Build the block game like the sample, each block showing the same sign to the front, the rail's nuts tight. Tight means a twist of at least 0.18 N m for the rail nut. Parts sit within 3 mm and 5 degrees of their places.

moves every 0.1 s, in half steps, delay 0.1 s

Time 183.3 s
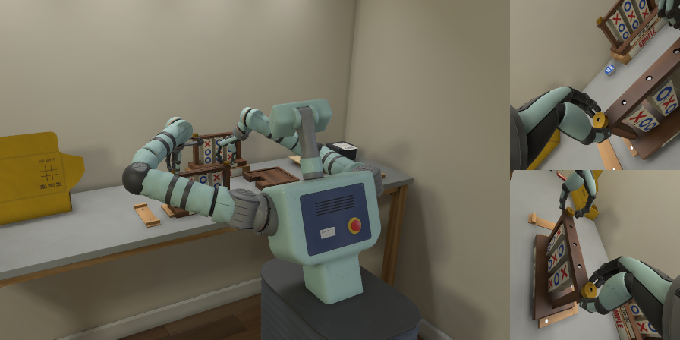C519 R477633660500600499401500515030t512518605i518560605m503561605e564625661 L431633633501600500565499424031t513482604i518439605m503439605e424605546

R502498499501406502500 L503496501501404502500
R503498498500406500500e454500472 L504496500498406501500i499500500e533452572
R503498498500412500500t500503500i500498500m500497500 L503496498498410501500t499497500i499503500m500503500
R505498497501434502500t500509500i500492500m500492500 L503494498498432501500t499491500i500508500m500508500
R505498497501460502500t500505500i500495500m500496500 L503496498498458501500t500495500i500505500m500504500
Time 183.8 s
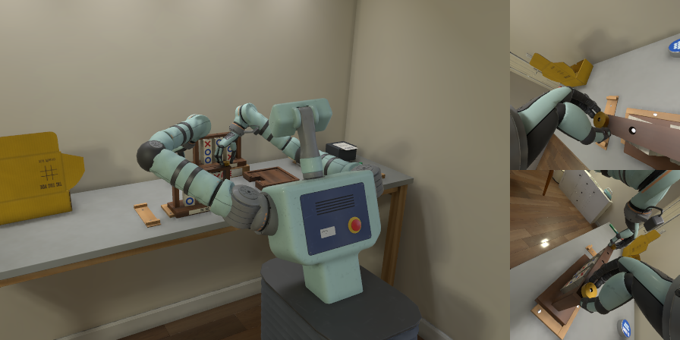C519 R477633660500600498421499438024t512521605i518558605m503558605e554624655 L431633634500600500600500497025t513479604i518442605m503442605e432593561

R503496498502482499500t501506499 L503496498500480500500t501495499i500503499e516482518
R503496498502498499500t501510497i499496498m501499499 L503496498500498500500t501492498i499505498m500501499
R503496498502512499500t500512497i499494498m501498499 L503496498500512500500t502489497i499507498
R503496498500526500500t500511497 L503496498500526500500
R503496498500554500500i500494499m500496499 L503496498500554500500t501489497i500509498m501503499
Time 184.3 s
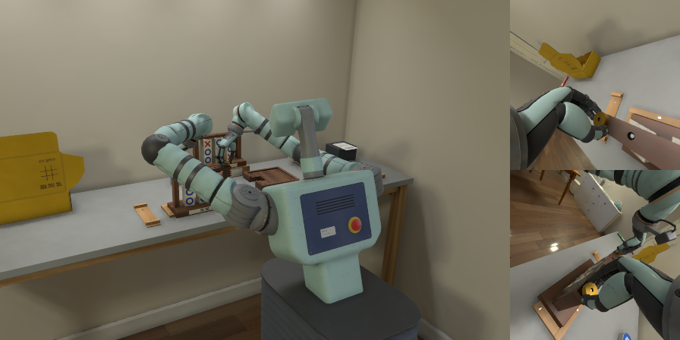C519 R477633660500600499420499440020t513524604i518556605m504557605e554624655 L431633634500600500600500495021t513477604i517443605m503444605e432592560

R502496499500580500500t500508498m500497499 L502498499500580500500
R502496499501588502500t501509498m500496499 L502496499500590500500
R502496499501590502500t501511497i499493498 L502496499500590500500t500491498
R502496499500590500500t501512497e515488509 L504496500502592499500t500490497m500503499
R503496501500590500500t501513496i499493498m500495498 L504496500502592499500t500493499i499507499m500502500
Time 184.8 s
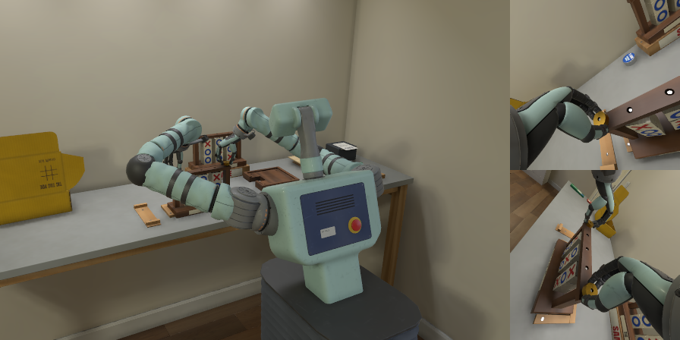C519 R477633660500600500402500517020t512524604i518555605m504556605e564625661 L431633633500600500564500423020t513476604i518443605m504445605e424604545

R501496502498590501500 L503496501500592500500
R504496502498590501500 L504496500500592500500t501492498i500507498m500502499
R504496502500592500500 L506496501500592500500t501490497i500508498m500503499
R504496502500592500500 L503496501500592500500t501488497
R504496502500590500500 L503496501500592500500
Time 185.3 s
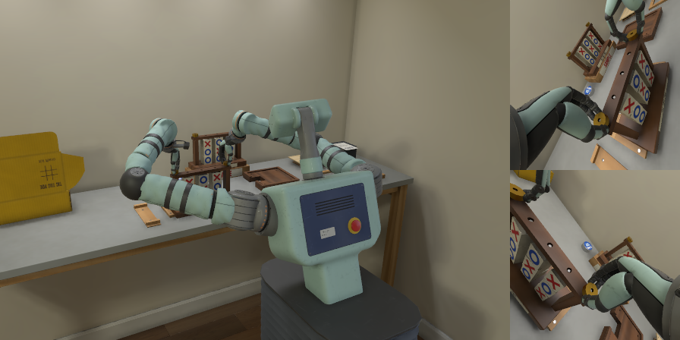C519 R477633660500600500450500587019t512523604i518555605m504556605e559610657 L431633633500600500482500402020t513477604i518444605m503445605e422610541

R504496502500586500500 L504496502501586502500t500487496i500509497m500503499
R506496501501564502500 L506496501501564502500
R506494501501538502500t501510498i499495499m500498500 L506496501500538500500t500491497i500507498m500502499
Rt500504499i500499500m500499500 Lt500497500i499502500m500501500
R506496499500496500500t500500499i500501500m500501500 L506496499499496503500t500501500i500499500m500499500
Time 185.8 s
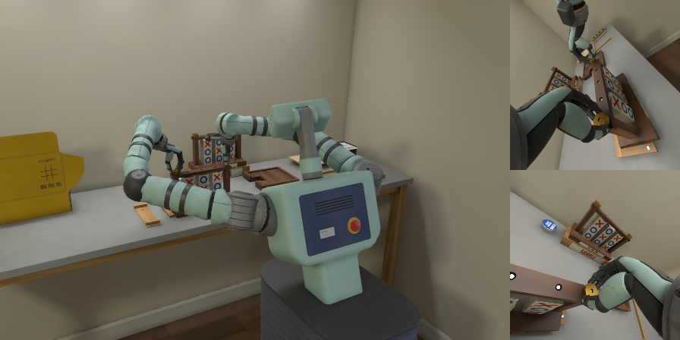C519 R477633661500600501498499600020t512522605i518554605m504555605e552600648 L431633634501600500437501423020t513478604i518444605m503446605e422614549

R505498497500458500500t500499500i500502500m500502500e519540531 L505496497499460503500i500498500m500498500
R503498498498422501500i500503500m500503500 L503496498498424501500t500501500i500497500m500497500
R504496500498408501500t500499500i500503500m500503500 L503496498500408500500t501501500i500497500m500497500
R503496498498404501500t500498500i500503500m500503500 L503496498500406500500t500503500i500496500m500496500
R502498496498404501500 L502498499500406500500t500503500
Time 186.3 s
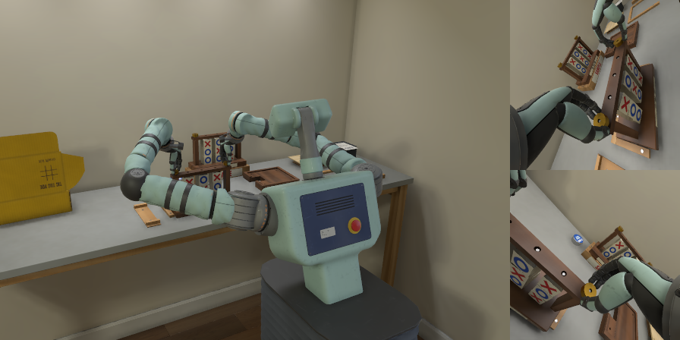C519 R477633660500600500437500578027t513520605i518559605m504559605e561614658 L432633634500600499498499400027t513480605i518440605m503441605e422609540

R503498498500404500500t500498500i500502500 L502498499500404500500i500499500
R504496500500406500500m500501500 L502496499500404500500m500499500e509474530
R504496500498406501500 L502496499501406502500
R504498500499406503500 L503496498501406502500
R503498498499406503500e468520482 L503496498500404500500
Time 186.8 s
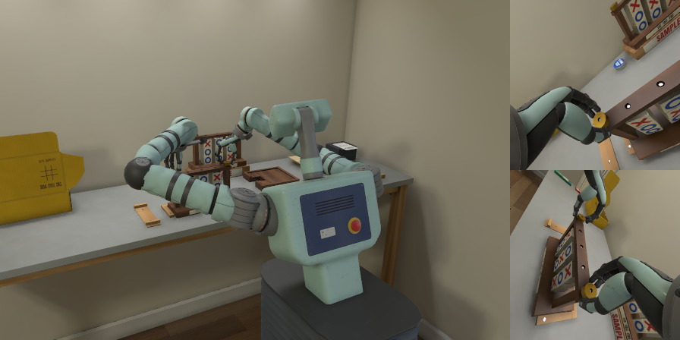C519 R477633660500600499400500497030t513518605i518560605m504561605e563626661 L431633634500600500578500437030t513482605i518439605m503439605e425602548

R503498498500406500500 L503496498498404501500
R503498498500410500500t500503500i500498500m500498500 L503494498498410501500t500497500i500503500m500502500
R503496498501432502500t500509500i500492500m500492500 L503494498498432501500t500491500i500509500m500508500
R503496498501458502500t500505500i500495500m500496500 L503494498498458501500t500495500i500505500m500504500
R503496498503482501500t500506499m500499500 L503496498500480500500t500494499i499503499m500501500
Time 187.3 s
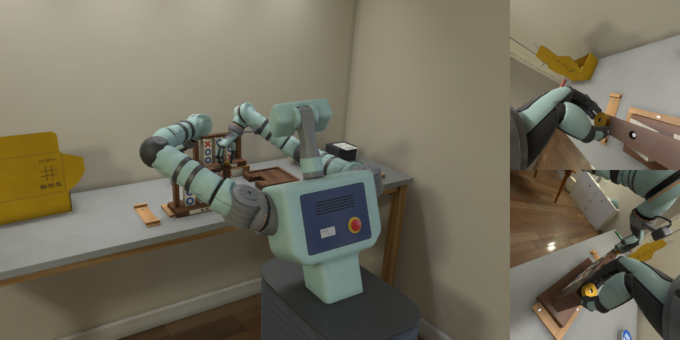C519 R477633660500600498426499433021t513522605i518556605m504556605e553622654 L431633633500600500600500503021t513478605i518444606m503444605e433591562

R503496498502496499500t501509497i499497498m500500499 Lt501491497i499504498m500500499
Rt500512496i499494498m500498499 Lt501488496i499506498m500502499
hold
Rt500511497i500493498m500496499 Lt502489497i500508498
R502496496501502502500 Lm500502500
R502496496501512502500 L502496499500510500500
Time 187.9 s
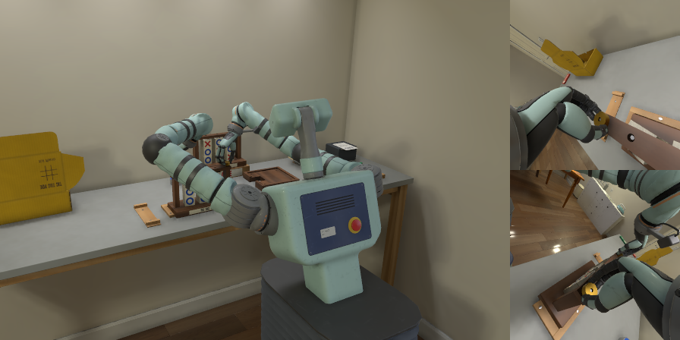C519 R477633660500600499427499432019t513524604i518556605m503556605e552622654 L431633634500600500600500506019t512476604i518444605m503445604e434591562

R503496498500524500500m500497499 L502496499500526500500
R502496499500544500500 L502496499500546500500
R502496499500564500500 L502496499500564500500
R502496499500572500500 L503496498500572500500
R502496499500574500500 L504496500500572500500
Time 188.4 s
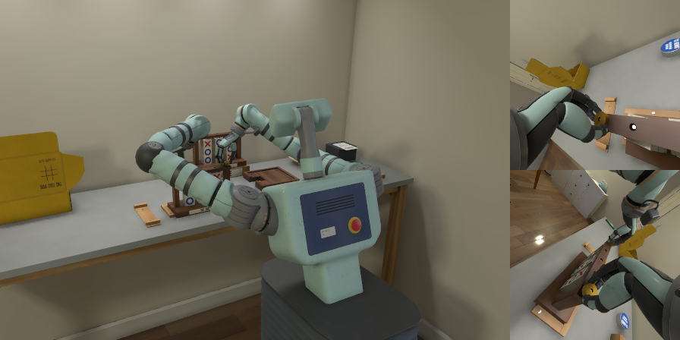C519 R477633660500600500406500466019t512524604i518555604m503556605e561627659 L431633633500600500594500466019t513476604i518443605m503446605e427599553

R502496499500572500500e521498511 L503496501500572500500
R502496499498568501500 L503496501500570500500
R503496501498554501500 L504496500500554500500
R503496501500534500500 L504496500502534499500
R503496501500516500500 L504496500502516499500
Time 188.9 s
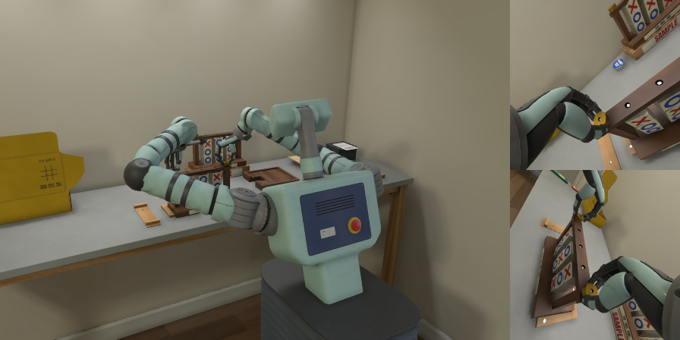C519 R477633660499600500403500525019t512524604i518555604m503556605e565624661 L431633634500600500559500419019t513476604i518443605m503446605e424605544

hold
hold
R504496500500510500500 L504496500498512501500
R504496500500526500500 L504496500498528501500
R503496501500552500500 L506496499499558498500
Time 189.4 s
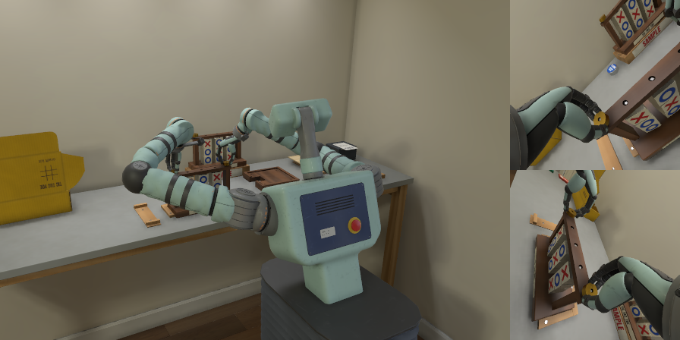C519 R477633660499600500407500536019t512524604i518555604m503556605e565622661 L431633634499600500549500413019t513476604i518443605m503446605e423606542

R503496501500578500500e480462487 L504496500499586498500
R503496501500588500500 L503496501500598500500
R503496501500590500500 L504496502501600502500
R504496502500592500500 L506496501500602500500
R504496502500586500500 L504496500500596500500
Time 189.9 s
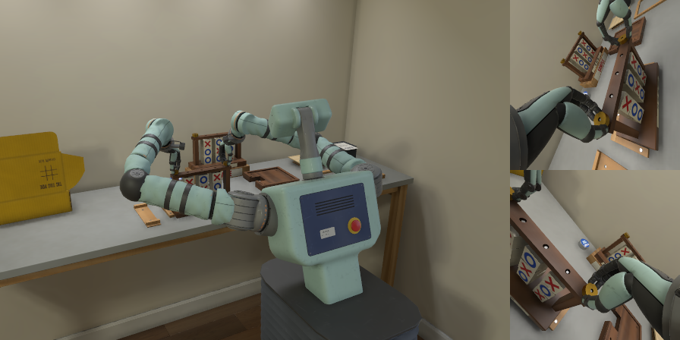C519 R477633660500600500457500590019t512523604i518555604m503556605e557607654 L431633634500600500468500405019t513476604i518444605m503446605e422613545

R506494501501564502500 L506496501501570502500
R506494501501538502500t502509498i499496500 L507494500501540502500t501492498i500506498m500501499
R507496500t501503499i500499500m500499500 L507494500t500497500i500502500
R508496497500496500500t500500499i500501500m500501500 L506496501498496501500t499500500i500499500m500499500
R506496499500462500500t499500500i500502500m500502500 L504496500497458502500t500500499i500498500m500498501
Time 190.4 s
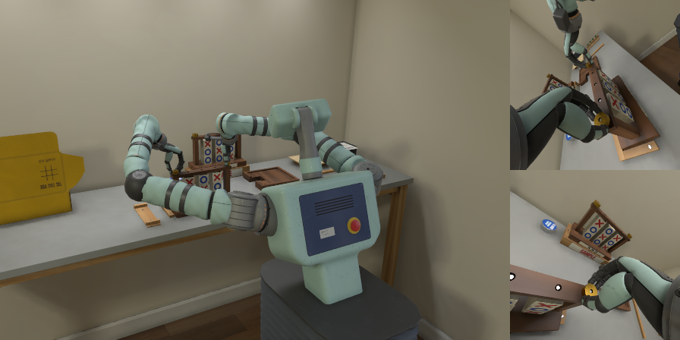C519 R477633661500600501497499600021t513522604i518555605m503555605e552600648 L431633634501600501430501428020t513478605i518444605m503446604e422615551

R505496497498430501500t499499500i500502500m500503500 L504498500497420502500t500500499i500497500m500497501
R505498497498416501500t499498500i500502500m500503500e539576549 L506498499498404501500t501501499i500497500m500497500
R504498500498414501500i500503500 L505496497501402502500t501502500i500497500m500496500
R504498500498414501500 L501498497501402502500t501501500i500499500
R502498496500414500500m500501500 L502498499500402500500m500497500
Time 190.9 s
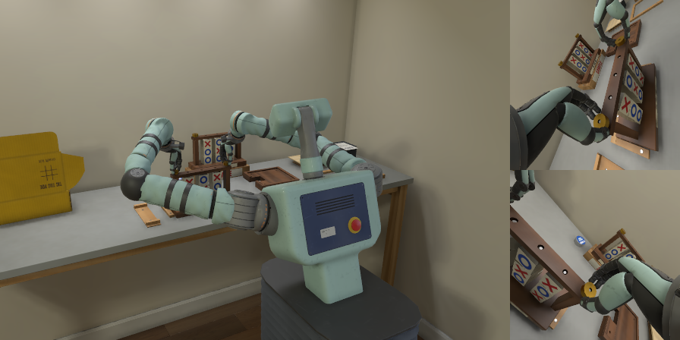C519 R477633660500600500435500576027t512519604i518559605m503559605e562616659 L432633634500600499501499400027t512481604i518440605m503442605e423608540

R502498499500414500500 L502496499500402500500t500501500
R504498500498416501500t500499500m500501500 L502496499500402500500i500499500
R504496500498416501500 L503496498500402500500
R504496500501414502500i500501500 L503496498501402502500
R503498498501414502500m500501500e469518484 L503496498499402503500e533452572
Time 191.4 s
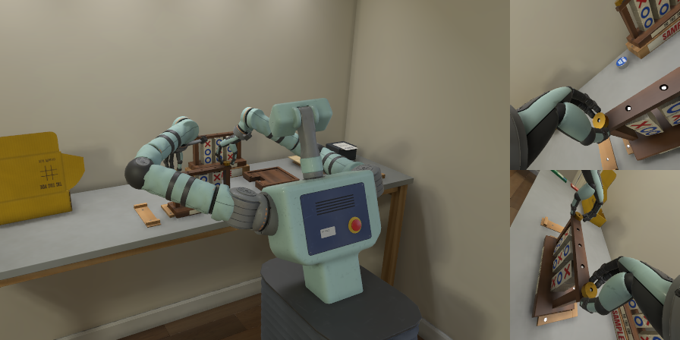C519 R477633660500600499400500503029t512518604i518560605m503560605e563626661 L431633634501600500582499443030t513482604i518439605m503440605e426601551

R503498498500420500500t500502500i500498500m500498500 L503496498498406501500t500498500i500502500m501502500
R503498498500438500500t500508500i500492500m500493500 L503494498498430501500t500493500i500508500m501507500
R503496498501462502500t501504501i500495501m500496501 L503494498498458501500t500494501m500506501
R503494498503482501500t501504499i499499499m501500500 Lt500496500i500502500m500501500
R503496498502498499500t501507498i499496498m500500499 Lt501492498i499503499m500500499
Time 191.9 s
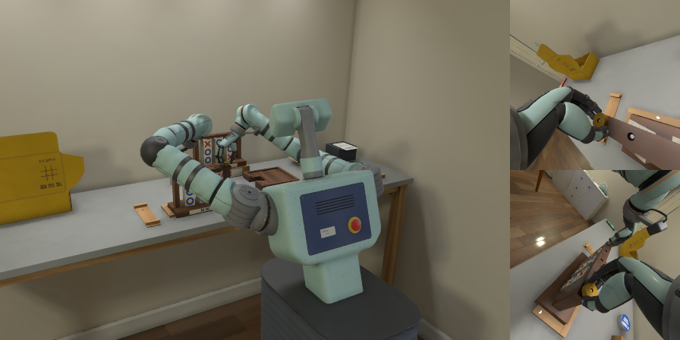C519 R477633660499600499414499449022t513522605i518557606m503557605e557625657 L431633634500600500600500503021t512478605i518444606m503445605e433591562

R503498498500512500500t500510497i499494498m500499499 L503498498500512500500t502489497i499505498m500501499
R503496498500526500500m500498499 L502498499500528500500
R503496498500546500500t501510497i500493498m500496499 L502498499500558500500t501489497i500508498m500504499
R502496499500564500500t502510498i500492498 L502498499500590500500
R502496499500572500500 L502496499500602500500i500509498
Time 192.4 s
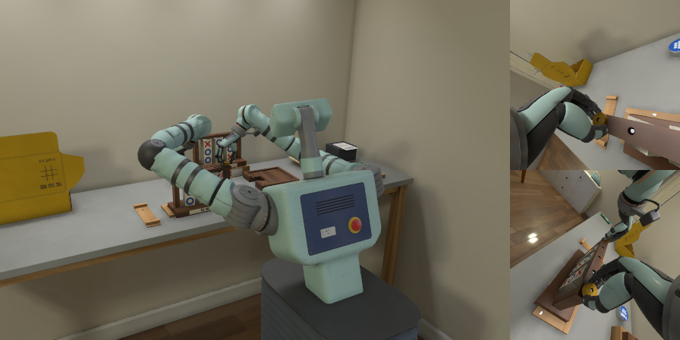C519 R478633660500600499404500473020t511524604i518557605m503557605e562627660 L431633634500600500595500470019t513476604i518444605m503445604e427599554

R502496499500572500500 L502496499500604500500
R502496499500572500500e508486505 L503498501500606500500
R502496499500572500500 L503498501502606499500
R503496501500572500500 L503496501502604499500
R503496501500572500500 L503496501502604499500
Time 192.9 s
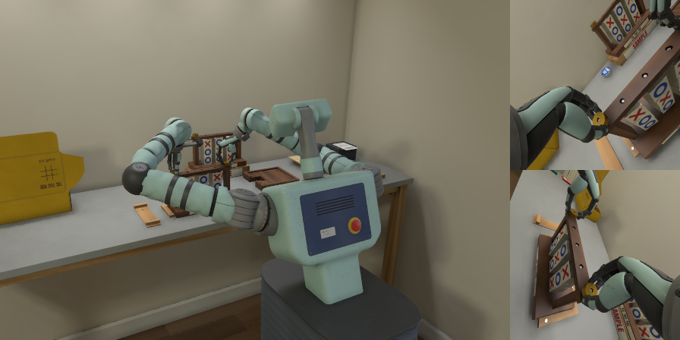C519 R477633660500600500409500541020t512524604i518556605m503556604e564621661 L431633634499600499526499403019t513477604i518444605m503446604e423609541

R503496501501572502500 L503496501501604497500
R504496500501570502500 L504496502502600499500
R504496500500552500500 L506496501503572501500
R503496501500532500500t502508498i499495499m500499500 L504496500500540500500t499491498i500506499m500501500
R504496500500516500500t501503500i500499500 L506496499498518501500t499497499i500502499m500501500
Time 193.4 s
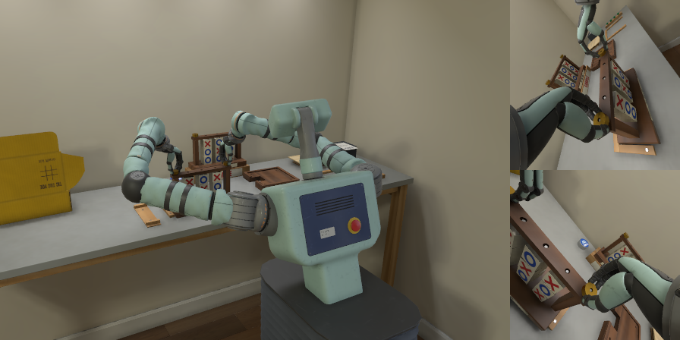C519 R477633660500600501447499585020t512523604i518556605m503555604e560610657 L431634634501600501447501415019t514477604i518444605m503446604e422614547

R504496500498498501500t501500500i500501500m500501500 L506496499498498501500t499500500i500499500m500499500
R504496500498468501500t500499500i500501500m500502500 L504496500498462501500t499501500i500499500m500498500
R504496500500442500500t500499500i500502500m500503500 L504496500501428502500t500501500i500498500m500497500
R503496498500430500500t500498500i500503500m500503500 L503496498501414502500t500502500i500497500m500497500
R503498498500428500500t500497500i500503500 L503496498500414500500t501503500i500497500m500497500
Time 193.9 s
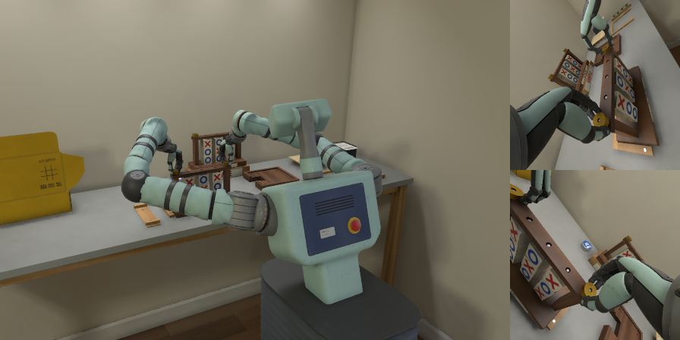C519 R477633660500600500427500568024t512521605i518558605m503558605e564617660 L431633634500600500477500403024t513480605i518442605m503444605e422611541

R503498498501430502500e507552507 L502498499500414500500
R503498498499428503500t500497500m500501500 L502498499500412500500t500502500m500498500
R503498498498428501500m500502500 L502496499500412500500i500499500m500498500
R504498500500428500500t501499500 L502496499500410500500
R504498500502430499500 L504496500500412500500t499500500m500499501
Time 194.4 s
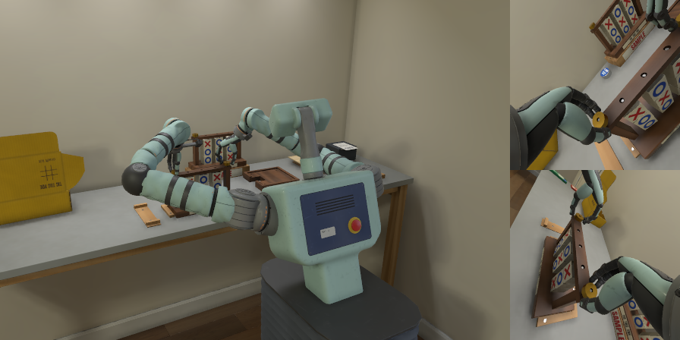C519 R477633660499600499400499506030t512518605i518561605m503560605e564626661 L431634634500600499558499418030t513482604i518439605m503440605e424605546

R503498498500432500500t501504500i500498500m500498501 L504496500501416502500
R503496498500446500500t500510500i500492500m500492501 L503494498501436502500
R503496498501464502500t500505499i500495500m500496500 L503494498500460500500
R502496496501482502500t500506498 L503496498498480501500
R503496498t501510497i499496498m501499498
